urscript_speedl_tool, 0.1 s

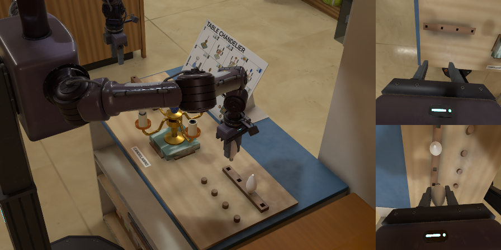R 156 1077 1212, 1 100 1, -75 1 -66, 33. L -267 1012 1686, 0 100 0, 51 0 -86, 52. Base. Camera 2022, 1 62 78, 100 -1 0

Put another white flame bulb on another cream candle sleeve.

speedl(in_tool([-0.159, 0.029, -0.197, -0.03, -0.06, -1.32]), a=5) # right
rq_move(255) # right
speedl(in_tool([0.000, 0.000, 0.000, 0.00, 0.00, 0.00]), a=5) # left
rq_move(135) # left
set_base([0.000, 0.000, 0.00])
